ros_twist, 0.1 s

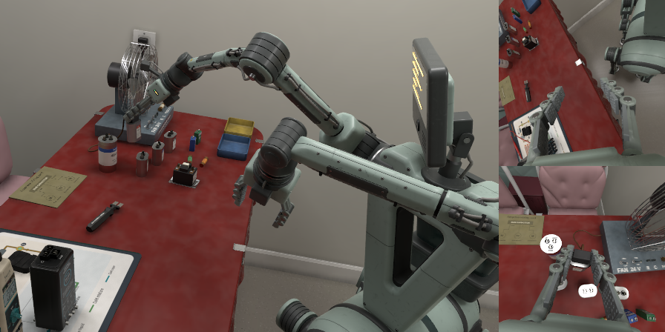R 377 -792 160, 36 -56 -74, -86 -51 -3, 34. L 433 -169 229, -33 -41 -85, -47 85 -23, 73. Camera 980 354 734, -61 -63 -48, -77 63 14

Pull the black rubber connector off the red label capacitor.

right_twist: {linear: {x: -0.028, y: 0.139, z: 0.049}, angular: {x: 1.02, y: 0.47, z: -0.46}}
right_gripper: {position: 0.021}
left_twist: {linear: {x: -0.079, y: -0.222, z: -0.130}, angular: {x: -0.64, y: 0.80, z: 0.78}}
left_gripper: {position: 0.070}
